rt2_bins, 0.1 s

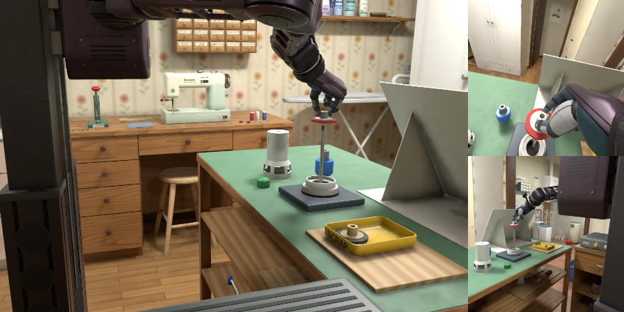R 497 -71 204, 8 47 -88, 98 -17 0, 5, tips 13 27 104, 13 52 105, 6 38 52, -8 36 47, -18 35 42. Base. Camera 93 -977 334, 21 95 -23, 98 -21 0

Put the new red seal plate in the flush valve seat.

0 128 128 125 128 128 128 255 128 128 128 128 128 128 128 128 128 128 128 128 128 128 128 128 128 128
